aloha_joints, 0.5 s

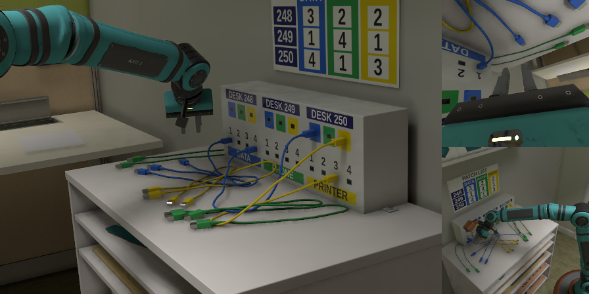R joints -11 13 93 35 45 -57, 869 245 101, 44 50 -75, -75 66 -1, 25. Camera -194 -963 436, 67 70 -24, 71 -70 -6
[-0.187, 0.230, 1.618, 0.617, 0.781, -1.003, 0.23]

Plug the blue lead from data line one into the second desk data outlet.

[-0.171, 0.332, 1.552, 0.691, 1.034, -1.399, 0.23]
